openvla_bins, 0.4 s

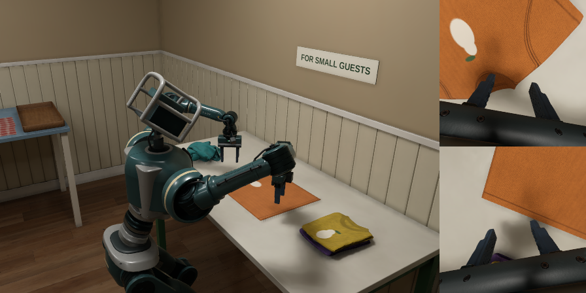R 242 202 1552, -1 92 39, 40 -35 84, 60. L 48 63 1865, 0 92 38, -100 -3 9, 60. Base. Camera 874, 0 -92 -38

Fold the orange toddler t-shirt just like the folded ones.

115 129 146 128 220 165 132 120 142 139 130 35 90 132 128 128 128
